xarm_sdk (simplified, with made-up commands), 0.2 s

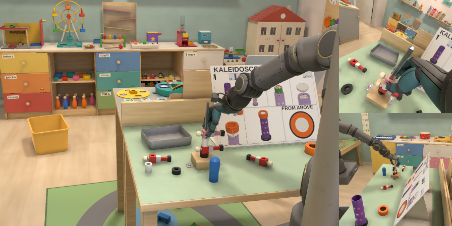R 552 -20 117, 8 33 -94, 97 -23 0, 23, tips 13 21 105, 18 55 106, 4 58 105. Base. Camera -361 519 547, 86 -38 -34, -40 -92 3
arm.set_servo_cartesian([552.2, -19.8, 117.4, -179.9, -20.0, 76.7])
arm.set_gripper_position(240)
arm.move_thumb(12.9, 21.2, 104.7)
arm.move_index(17.6, 55.5, 106.0)
arm.move_middle(3.7, 57.6, 105.4)
base.move(0.0, 0.0, 0.0)

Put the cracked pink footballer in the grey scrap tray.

arm.set_servo_cartesian([553.3, -15.7, 113.7, -180.0, -20.0, 76.7])
arm.set_gripper_position(136)
arm.move_thumb(12.9, 26.0, 104.7)
arm.move_index(17.6, 47.6, 105.5)
arm.move_middle(3.7, 52.7, 105.4)
